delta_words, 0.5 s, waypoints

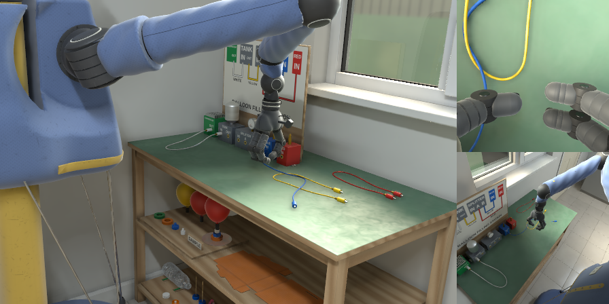R 150 503 1585, 0 100 0, -68 0 -73, 22, tips 0 -23 159, 15 21 160, -15 22 160. Base. Camera 571, 1 29 96, 100 -4 0

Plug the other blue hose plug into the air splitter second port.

R right 35 up 1 near 93 tipnear 1 ccw 44 close 1t500500500i500500500m500501500 B500500500
